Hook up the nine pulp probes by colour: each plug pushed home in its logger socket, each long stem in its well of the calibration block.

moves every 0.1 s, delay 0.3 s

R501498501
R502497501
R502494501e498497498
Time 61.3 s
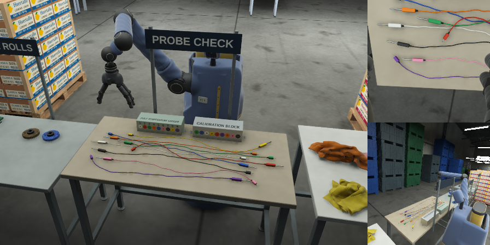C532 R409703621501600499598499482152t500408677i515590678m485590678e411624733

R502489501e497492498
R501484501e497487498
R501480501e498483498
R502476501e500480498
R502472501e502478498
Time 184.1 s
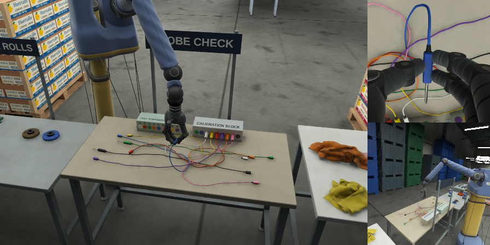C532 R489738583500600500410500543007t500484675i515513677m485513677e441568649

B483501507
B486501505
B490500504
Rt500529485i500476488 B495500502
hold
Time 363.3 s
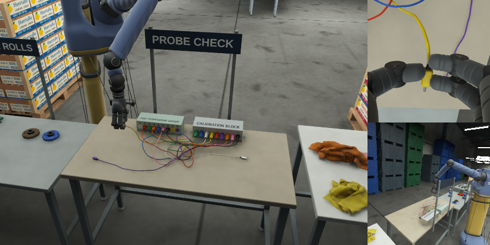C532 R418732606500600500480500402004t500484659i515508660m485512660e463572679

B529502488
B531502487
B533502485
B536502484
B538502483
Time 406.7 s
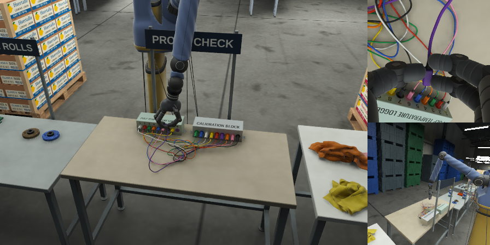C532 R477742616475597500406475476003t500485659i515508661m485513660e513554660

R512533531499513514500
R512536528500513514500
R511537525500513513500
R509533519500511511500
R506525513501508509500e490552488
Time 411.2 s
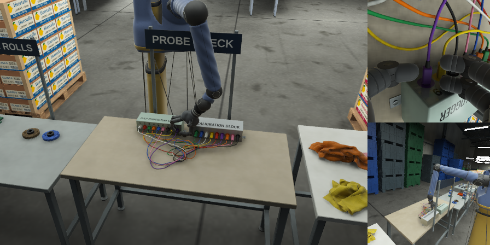C532 R490768647441580513421440513025t500476658i515523660m485526660e514592648

R498465500497500490500e525449520
R498461503497500489500t500492500i500508500m500507500e526447524
R499459508497501488500t500486504i500517507m500516507e513448524
R499461511497501487500t500483512i500522517m500522517e496452521
R498467510497501489500t500484515i500517515m500517515
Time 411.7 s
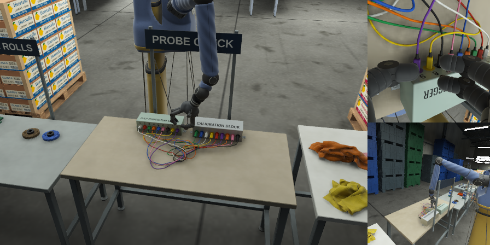C532 R492752645453588509413453515026t500475659i515523660m485524660e525565657

R498476507498500492500t500490512
R499488504
hold
hold
Rt500499499
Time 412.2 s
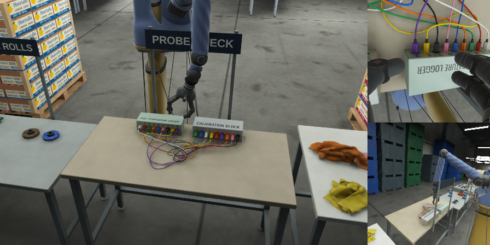C532 R492737649469595505407468517069t500454675i515546676m485546676e522546666

Rt500499500
hold
R498498503
R499498503
hold
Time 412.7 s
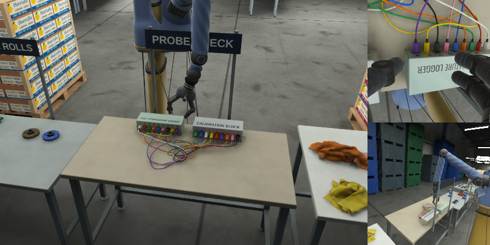C532 R492737649468595506407468517070t500453675i515546676m485546676e522546666

hold
hold
hold
hold
hold
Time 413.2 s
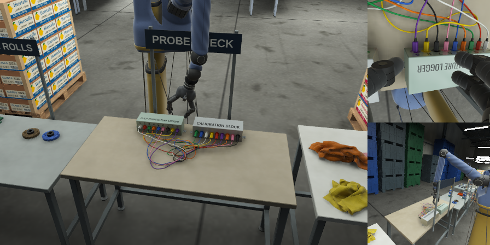C532 R492737649468595506407468517070t500453675i515546676m485546676e522546666

hold
hold
hold
hold
hold
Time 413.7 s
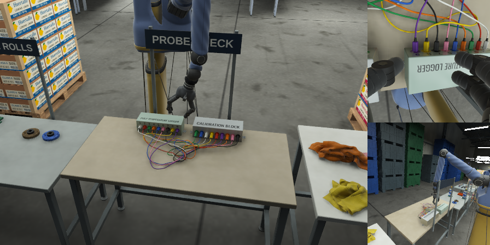C532 R492737650468595506407468517070t500453675i515546676m485546676e522546666

done
